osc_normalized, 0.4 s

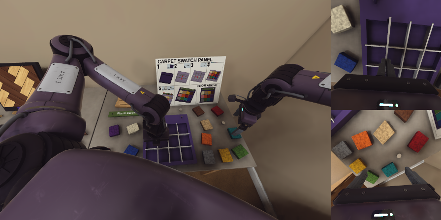R 500 -202 944, 0 0 -100, 100 -4 0, 110. L 291 139 878, 5 3 -100, 43 -90 -1, 3. Base. Head 22 55. Camera 123 27 1436, 54 22 -82, 37 -93 0

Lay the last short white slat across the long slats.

[0.000, 0.000, 0.000, 0.000, 0.000, 0.000, -1.00, 0.010, 0.008, -0.005, 0.000, 0.000, 0.000, 1.00, 0.000, 0.000, 0.000, 0.000, 0.000]
